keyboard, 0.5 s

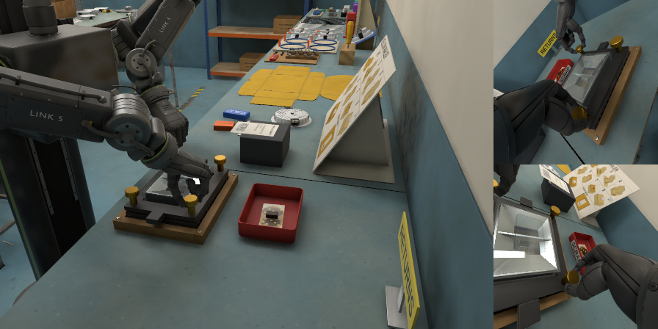R -106 399 607, -1 100 -1, 87 1 50, 11, tips 13 23 104, 13 55 105, 6 37 57, -9 34 52, -17 33 46. L -179 398 804, -1 100 1, -73 -1 69, 11, tips 14 -22 104, 13 -55 105, 6 -36 58, -8 -34 52, -17 -33 47. Base. Camera 473, 0 47 88, 100 1 0

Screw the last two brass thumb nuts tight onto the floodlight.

R> e32 x11 index 0 -1 -1 middle 0 0 -4 ring 0 1 -2 little -1 0 -2 L> f1 w1 e32 x11 middle 0 0 -3 ring 0 0 -1 little -1 0 -2
